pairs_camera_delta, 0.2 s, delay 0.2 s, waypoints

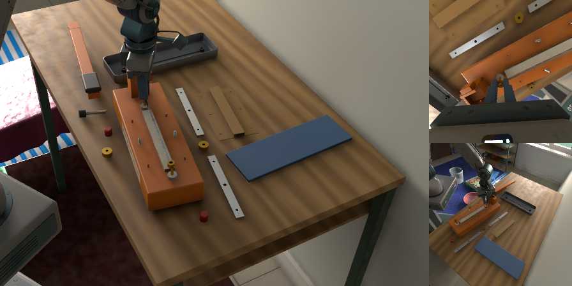R -162 -118 1302, -3 74 67, -6 67 -74, 13. Base. Camera 909, 4 -74 -68

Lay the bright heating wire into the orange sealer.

position x=+1 y=+1 z=+2 rotation rx=+0.0 ry=-0.5 rz=-0.7 grip=-13 | base forward=+0 left=+0 turn_left=+0.0
